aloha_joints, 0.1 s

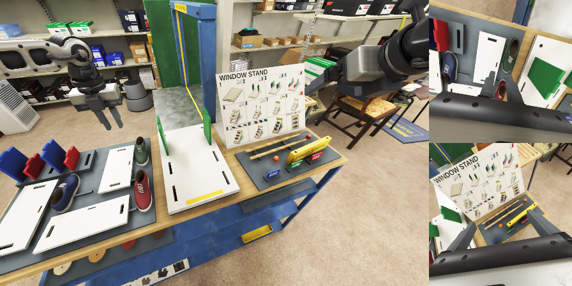R joints 123 72 -101 125 -105 75 56, 467 -279 1181, 68 1 -73, 1 -100 0, 110. L joints 109 49 -113 79 -76 84 46, 517 328 1040, 1 0 -100, 34 -94 0, 24. Torso joints 462. Base. Camera 122 1 1339, 72 0 -69, 1 -100 0
[1.896, 0.861, -1.975, 1.371, -1.335, 1.458, 0.796, 0.22, 2.141, 1.253, -1.755, 2.188, -1.829, 1.309, 0.971, 1.00, 0.462, 0.000, 0.000, 0.000]

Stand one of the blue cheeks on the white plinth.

[1.915, 0.971, -2.003, 1.356, -1.354, 1.467, 0.675, 0.22, 2.142, 1.251, -1.754, 2.187, -1.828, 1.312, 0.972, 1.00, 0.461, 0.000, 0.000, 0.000]
